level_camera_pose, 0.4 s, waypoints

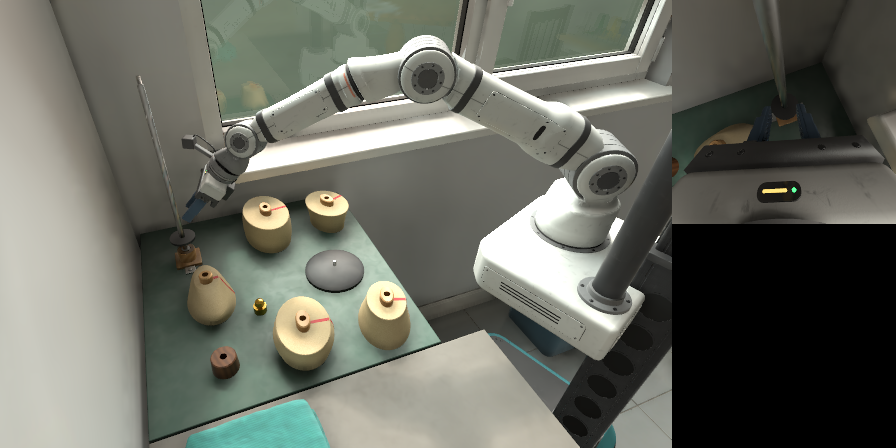R -325 573 787, -65 76 -6, -9 0 100, 35. Base. Camera 721, 0 61 79, 100 0 0
R419643447435576494491500600035 B500500500

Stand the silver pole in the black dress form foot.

R417646446434575494490500600035
